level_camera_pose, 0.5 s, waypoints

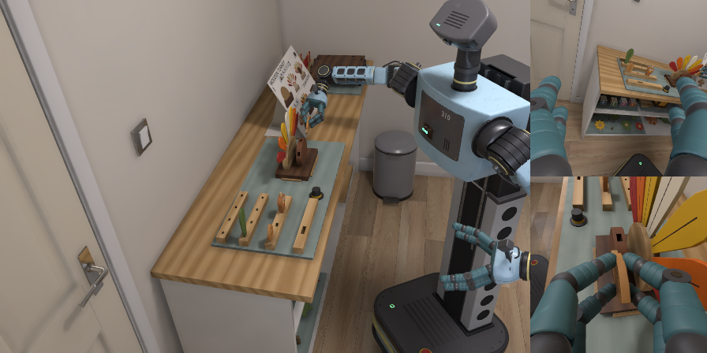R 82 960 1680, -38 55 -74, -91 -10 40, 3, tips 19 -8 131, 19 11 132, -19 11 131, -19 -9 131. L 339 802 759, -83 23 50, 41 -34 84, 112, tips 19 66 131, 19 -66 131, -19 -66 131, -19 66 131. Base. Camera 1125, -6 58 81, 100 10 0
R520740670462555426409490540003t500500500i500500500m500500500r500500500 L585701440417523550541466584112t500500500i500500500m500500500r500500500 B500500500

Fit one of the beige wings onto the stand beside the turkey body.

R519750676461550423409492541000t500511495i500483492m500486493r500514493 L585701440417523550541465584112
